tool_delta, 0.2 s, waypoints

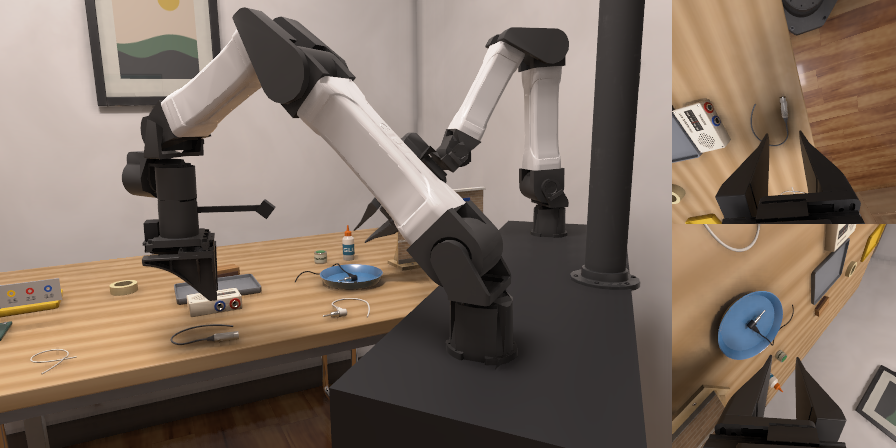R 50 209 1009, -67 60 44, -65 -76 6, 32. L -203 233 736, -4 100 3, 20 3 -98, 40. Camera 1082, -1 18 98, 100 4 0

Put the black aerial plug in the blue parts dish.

done
